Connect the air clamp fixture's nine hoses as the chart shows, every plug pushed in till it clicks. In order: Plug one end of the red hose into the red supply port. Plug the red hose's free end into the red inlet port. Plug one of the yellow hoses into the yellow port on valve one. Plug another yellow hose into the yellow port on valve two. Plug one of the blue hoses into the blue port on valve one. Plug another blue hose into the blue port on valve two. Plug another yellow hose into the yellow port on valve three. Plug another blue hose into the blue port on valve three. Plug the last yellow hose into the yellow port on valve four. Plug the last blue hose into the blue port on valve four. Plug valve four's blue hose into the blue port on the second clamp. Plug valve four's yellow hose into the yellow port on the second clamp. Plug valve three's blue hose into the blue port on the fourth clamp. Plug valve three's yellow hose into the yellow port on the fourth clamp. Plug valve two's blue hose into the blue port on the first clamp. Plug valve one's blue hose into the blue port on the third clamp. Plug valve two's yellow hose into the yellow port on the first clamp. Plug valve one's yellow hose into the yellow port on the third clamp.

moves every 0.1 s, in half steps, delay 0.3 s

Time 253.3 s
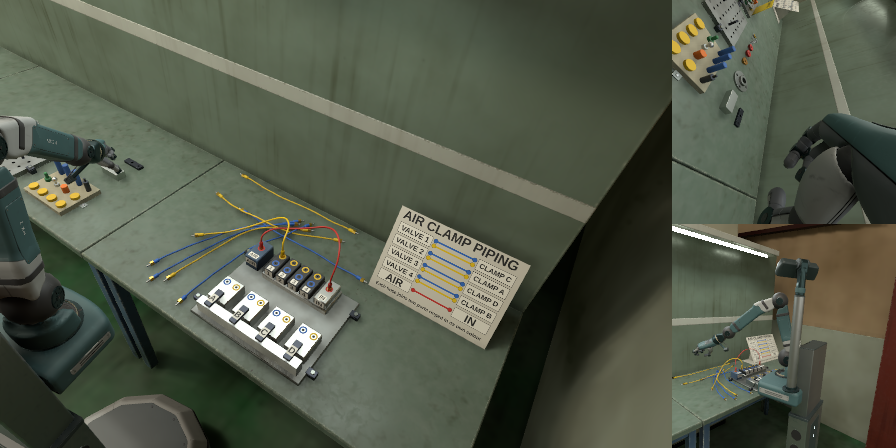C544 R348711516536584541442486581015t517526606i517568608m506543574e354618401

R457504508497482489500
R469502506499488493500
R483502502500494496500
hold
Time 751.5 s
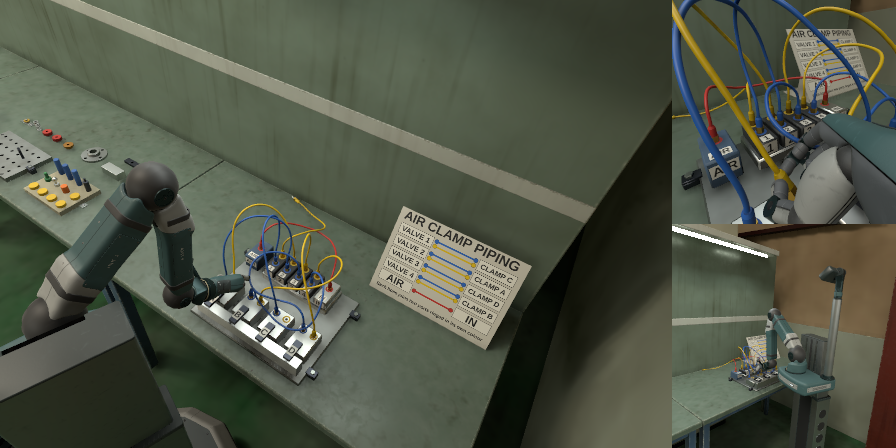C544 R446767454499572569600494507001t518534606i519556608m507545562e420645415

R499508505527508498500
R500510507530508499500t501512494i502488493m500500501
R501510506530508499500t501511495
R501510506527506498500t501513493i501487492
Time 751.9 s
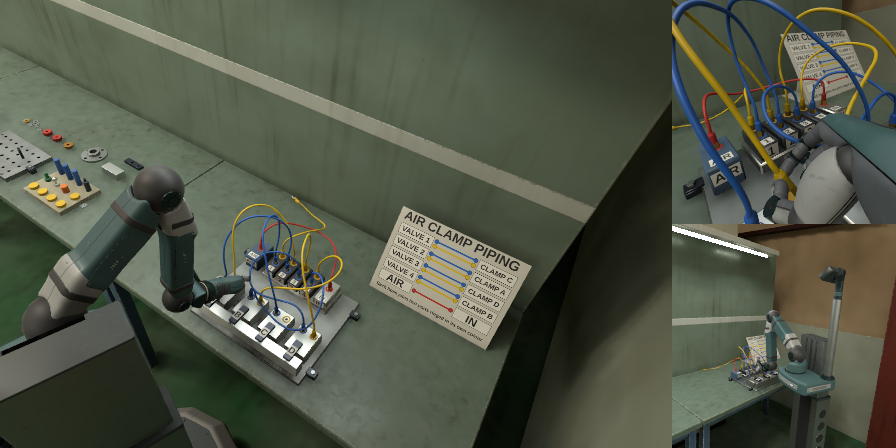C544 R446768455502565576600493503001t518534606i519556608m507545562e423650418

R500508504520504498500t502510495i498490494
R501508502512502500500
R500510500i499489493
R500510500502500499500
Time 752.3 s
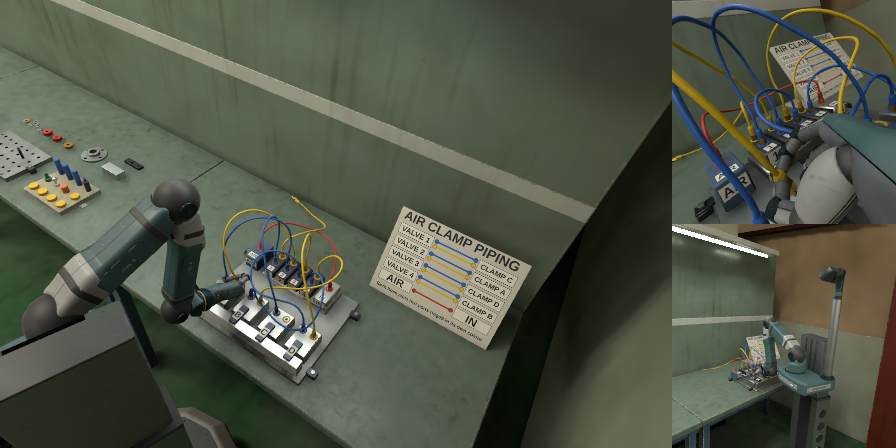C544 R446769457507548588600492496000t516535606i523555608m507545563e428663424

R500510500502500499500
hold
Ri495491494
hold
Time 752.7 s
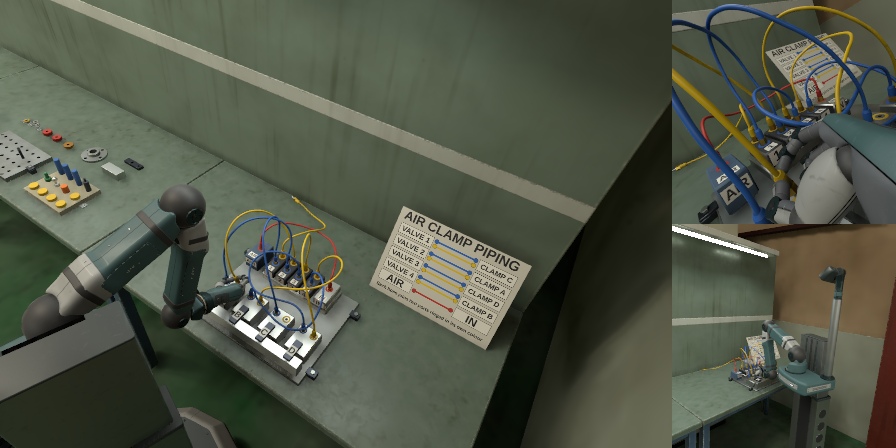C544 R446771457508543590600492495000t516535606i524555609m507545563e429668426

hold
Rt505511495i501485490
Rt505513494i503483488
Rt505515492i504481486
